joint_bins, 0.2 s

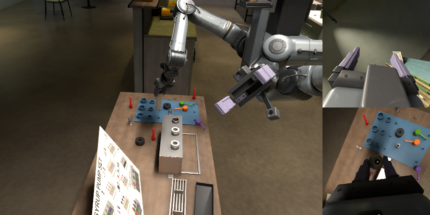R joints 118 20 -134 114 -77 -2 65, 462 -260 1030, 19 -47 -86, -93 -37 0, 40. L joints 20 130 -5 130 -65 -63 116, 434 584 1490, 64 74 22, 55 -25 -80, 94. Torso joints 477. Base. Camera 671 1030 1748, -14 -84 -53, -99 15 3

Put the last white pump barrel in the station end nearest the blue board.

139 106 130 143 134 147 161 90 128 128 128 128 127 128 129 255 128 128 128 128
